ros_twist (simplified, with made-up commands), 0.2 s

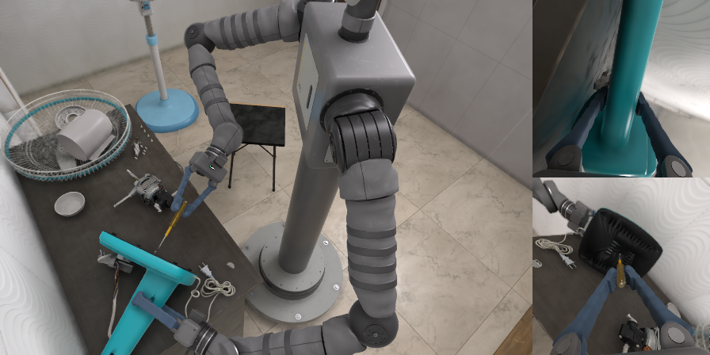R 430 169 889, 54 78 -33, 70 -19 69, 13. L 509 384 816, 82 -56 4, 14 27 95, 48. Camera 293 672 1675, -10 -61 -79, -99 8 7

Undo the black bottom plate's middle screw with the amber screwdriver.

right_twist: {linear: {x: 0.000, y: -0.003, z: 0.000}, angular: {x: 0.93, y: 1.60, z: -0.56}}
right_gripper: {position: 0.000}
left_twist: {linear: {x: 0.000, y: 0.000, z: 0.000}, angular: {x: 0.00, y: 0.00, z: 0.00}}
left_gripper: {position: 0.034}
